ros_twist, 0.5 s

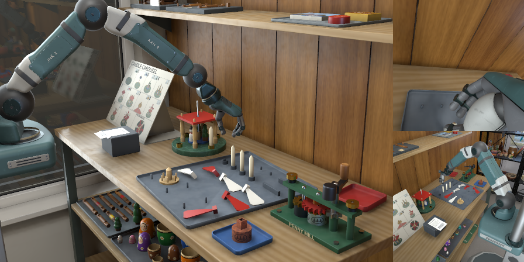R 693 -167 132, 11 25 -96, 78 -62 -8, 21, tips 15 29 124, 24 65 125, 6 64 125. Base. Camera -173 -1428 637, 48 82 -31, 86 -51 -3

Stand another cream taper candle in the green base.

twist: {linear: {x: -0.038, y: -0.232, z: -0.011}, angular: {x: 0.30, y: -0.14, z: -0.82}}
gripper: {position: 0.022}
thumb: {thumb_x: 0.000, thumb_y: 0.000, thumb_z: 0.000}
index: {index_x: 0.000, index_y: 0.000, index_z: 0.000}
middle: {middle_x: 0.001, middle_y: 0.002, middle_z: 0.001}
cmd_vel: {linear: {x: 0.000, y: 0.000}, angular: {z: 0.000}}
